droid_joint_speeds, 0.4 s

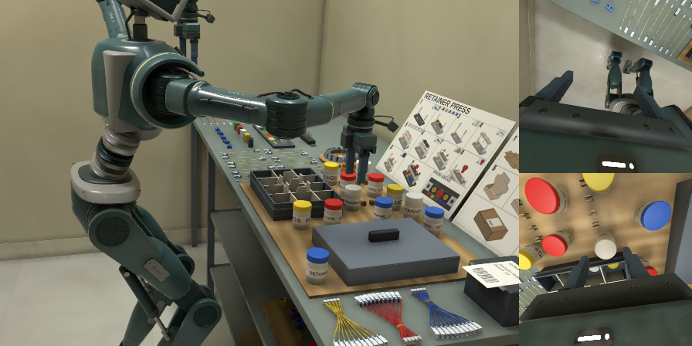R joints 87 58 -86 86 -92 91 36, 505 -365 108, 0 0 -100, -16 -99 0, 61. L joints 13 128 26 131 -36 90 -134, 240 258 325, 0 0 -100, 0 -100 0, 110. Torso joints 343. Base. Camera -271 -1431 566, 40 85 -34, 91 -41 4

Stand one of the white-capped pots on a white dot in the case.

[-0.05, -0.01, -0.01, -0.01, -0.02, -0.05, 0.00, 0.45, 0.00, 0.00, 0.00, 0.00, 0.00, 0.00, 0.00, 0.00, 0.000, 0.000, 0.000, 0.000]
